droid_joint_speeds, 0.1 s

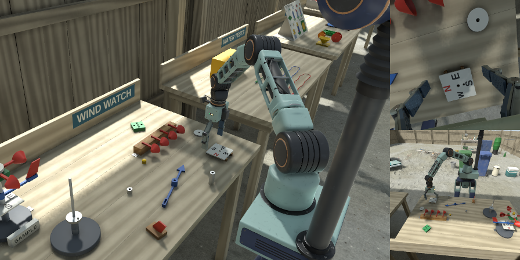R joints 48 61 5 74 -6 45 -41, 458 -427 55, 0 -1 -100, -1 -100 1, 128. Torso joints 421. Base. Camera -87 819 919, 39 -76 -52, -86 -50 9

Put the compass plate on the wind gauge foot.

[0.00, 0.09, 0.00, -0.03, -0.02, -0.06, -0.03, 0.09, 0.001, 0.000, 0.000, 0.00]
